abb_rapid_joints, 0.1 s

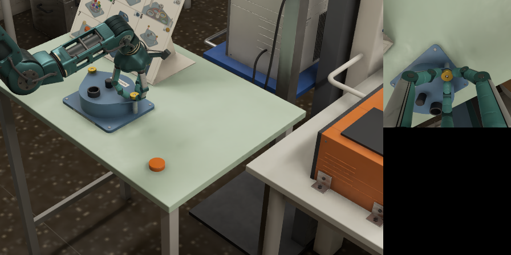R joints -5 19 84 21 -69 146, 539 75 958, 0 -1 -100, -80 -60 1, 25, tips 0 -21 151, 18 10 151, -18 10 152. Torso joints 843. Base. Camera -87 -1269 1979, 41 68 -61, 86 -51 1
MoveAbsJ [-4.8,18.6,84.2,21.2,-69.0,146.1], vmax, fine, tool0;
g_MoveTo 25.4;
Set_thumb [0.0,-21.5,150.7];
Set_index [17.9,10.3,150.9];
Set_middle [-18.1,10.4,151.6];
Set_torso [843.2];
Set_base [0.0,0.0,0.0];

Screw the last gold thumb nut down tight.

MoveAbsJ [-1.4,23.3,76.5,35.9,-81.8,116.0], vmax, fine, tool0;
g_MoveTo 29.8;
Set_thumb [0.0,-23.1,150.9];
Set_index [19.4,11.2,151.1];
Set_middle [-20.7,12.0,152.2];
